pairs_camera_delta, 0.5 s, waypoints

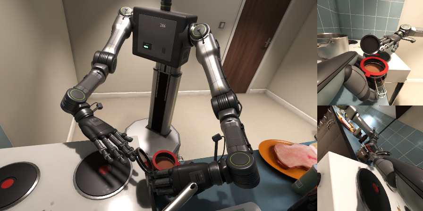R -179 189 585, 14 97 19, 85 -2 -53, 34, tips 66 123 88, 31 168 119, 5 183 121, -21 169 121, -47 144 105. L 22 231 553, -50 30 81, 84 -7 54, 81, tips 19 -8 149, 25 -108 149, 5 -106 149, -15 -103 145, -32 -101 131. Camera 1431, 12 -82 -56

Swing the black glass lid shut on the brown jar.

R: position x=+23 y=-9 z=-9 rotation rx=-0.3 ry=+0.0 rz=+0.1 grip=-1 thumb thumb_x=+0 thumb_y=+0 thumb_z=+0 index index_x=+0 index_y=+4 index_z=-5 middle middle_x=+0 middle_y=+0 middle_z=+0 ring ring_x=+0 ring_y=+3 ring_z=-5 little little_x=-1 little_y=+3 little_z=-4 | L: position x=+0 y=-1 z=-1 rotation rx=+0.0 ry=-0.1 rz=+0.1 grip=-15 thumb thumb_x=+1 thumb_y=-16 thumb_z=-1 index index_x=+0 index_y=+12 index_z=+0 middle middle_x=+0 middle_y=+3 middle_z=+0 ring ring_x=+0 ring_y=+0 ring_z=+0 little little_x=-1 little_y=-4 little_z=-1
